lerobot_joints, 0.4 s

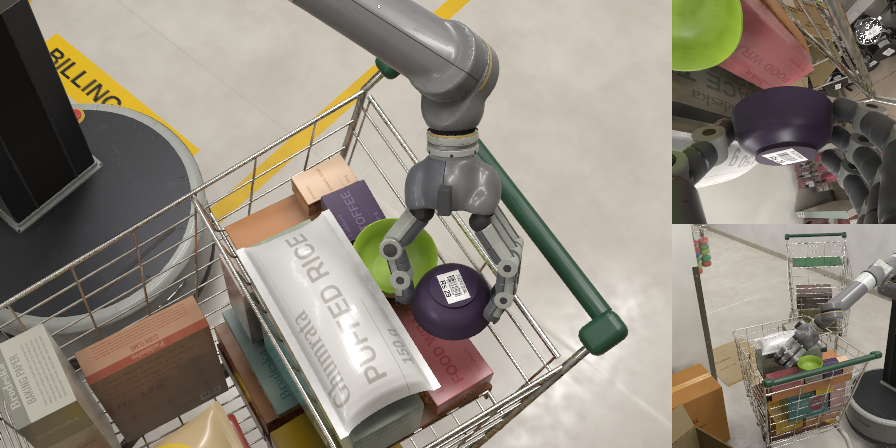R joints -21 74 -26 28 -31 69 -24, 938 76 1037, 47 -45 -76, 83 52 20, 91, tips 0 -59 176, 30 54 178, 0 55 178, -30 53 178. Torso joints 825. Camera 1172 -383 2085, -34 36 -87, 74 68 0
{"j1.pos": -21.2, "j2.pos": 74.5, "j3.pos": -25.9, "j4.pos": 28.1, "j5.pos": -31.4, "j6.pos": 69.4, "j7.pos": -24.3, "grip.pos": 60, "thumb_x.pos": 0.0, "thumb_y.pos": -59.2, "thumb_z.pos": 175.7, "index_x.pos": 30.3, "index_y.pos": 54.1, "index_z.pos": 178.2, "middle_x.pos": 0.0, "middle_y.pos": 55.4, "middle_z.pos": 178.1, "ring_x.pos": -30.3, "ring_y.pos": 52.5, "ring_z.pos": 178.0, "t1.pos": 824.8}

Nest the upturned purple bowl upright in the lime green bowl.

{"j1.pos": -22.7, "j2.pos": 72.4, "j3.pos": -26.7, "j4.pos": 31.5, "j5.pos": -31.2, "j6.pos": 68.2, "j7.pos": -19.9, "grip.pos": 50, "thumb_x.pos": 0.0, "thumb_y.pos": -55.1, "thumb_z.pos": 175.9, "index_x.pos": 30.3, "index_y.pos": 51.6, "index_z.pos": 178.1, "middle_x.pos": 0.0, "middle_y.pos": 53.1, "middle_z.pos": 178.1, "ring_x.pos": -30.3, "ring_y.pos": 52.2, "ring_z.pos": 178.0, "t1.pos": 824.9}
